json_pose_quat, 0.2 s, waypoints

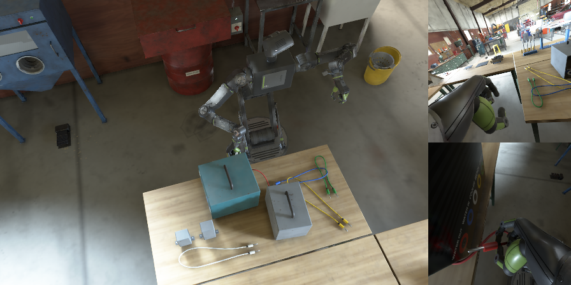R 455 -362 37, 47 27 -84, -23 -88 -41, 0, tips 15 36 106, 25 52 108, 7 45 62, -10 43 55, -22 42 50. L 400 301 335, 34 -24 -91, -91 -33 -26, 15, tips 17 -26 107, 17 -68 108, 6 -43 75, -10 -40 66, -21 -39 60. Base. Camera 1461 -651 2040, -50 8 -86, 25 97 -6
{"right": {"position": [0.455, -0.362, 0.037], "rotation": [0.181, -0.946, 0.165, -0.215], "gripper": 0.000, "thumb": [0.015, 0.036, 0.106], "index": [0.025, 0.052, 0.108], "middle": [0.007, 0.045, 0.062], "ring": [-0.010, 0.043, 0.055], "little": [-0.022, 0.042, 0.050]}, "left": {"position": [0.400, 0.301, 0.335], "rotation": [0.004, -0.786, 0.580, -0.215], "gripper": 0.015, "thumb": [0.017, -0.026, 0.107], "index": [0.017, -0.068, 0.108], "middle": [0.006, -0.043, 0.075], "ring": [-0.010, -0.040, 0.066], "little": [-0.021, -0.039, 0.060]}, "base": [0.000, 0.000, 0.000]}

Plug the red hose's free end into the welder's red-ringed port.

{"right": {"position": [0.460, -0.363, 0.035], "rotation": [0.185, -0.933, 0.226, -0.211], "thumb": [0.018, 0.045, 0.102], "index": [0.021, 0.045, 0.103], "ring": [-0.010, 0.044, 0.055]}, "left": {"position": [0.400, 0.300, 0.335], "thumb": [0.018, -0.026, 0.107], "middle": [0.006, -0.044, 0.075], "ring": [-0.010, -0.041, 0.066]}}
